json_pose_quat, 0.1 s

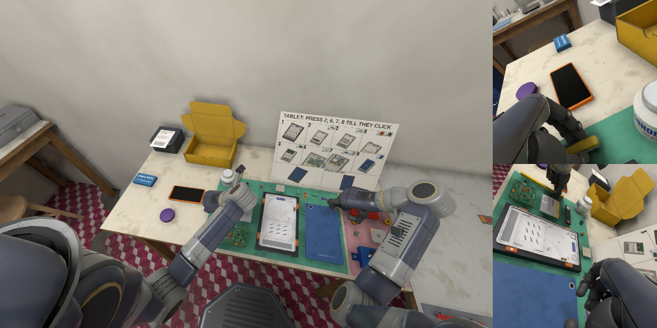R 418 -249 110, 0 0 -100, 42 91 0, 17, tips 17 24 107, 17 69 108, 6 43 74, -10 40 66, -21 39 60. L 433 185 21, 26 0 -97, 0 -100 0, 11, tips 15 -32 124, 24 -58 126, 6 -59 125, -10 -40 66, -22 -39 59. Base. Camera 108 13 696, 62 11 -78, 18 -98 0
{"right": {"position": [0.418, -0.249, 0.110], "rotation": [0.000, -0.216, -0.976, 0.000], "gripper": 0.017, "thumb": [0.017, 0.024, 0.107], "index": [0.017, 0.069, 0.108], "middle": [0.006, 0.043, 0.074], "ring": [-0.010, 0.040, 0.066], "little": [-0.021, 0.039, 0.060]}, "left": {"position": [0.433, 0.185, 0.021], "rotation": [0.001, -0.992, 0.000, -0.130], "gripper": 0.011, "thumb": [0.015, -0.032, 0.124], "index": [0.024, -0.058, 0.126], "middle": [0.006, -0.059, 0.125], "ring": [-0.010, -0.040, 0.066], "little": [-0.022, -0.039, 0.059]}, "base": [0.000, 0.000, 0.000]}

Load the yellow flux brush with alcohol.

{"right": {"thumb": [0.017, 0.024, 0.106], "middle": [0.006, 0.044, 0.074], "little": [-0.021, 0.039, 0.059]}, "left": {"gripper": 0.010, "thumb": [0.015, -0.031, 0.124], "index": [0.023, -0.058, 0.126], "middle": [0.006, -0.057, 0.125], "little": [-0.021, -0.039, 0.059]}}
